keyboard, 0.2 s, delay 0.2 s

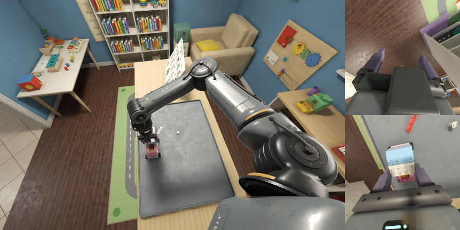R -130 700 272, 0 100 0, 99 0 13, 63. L -390 736 -541, 0 100 0, 58 0 82, 94. Base. Head -55 58. Camera 833, 0 84 54, 100 0 0

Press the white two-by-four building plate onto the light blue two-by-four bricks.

R> z15
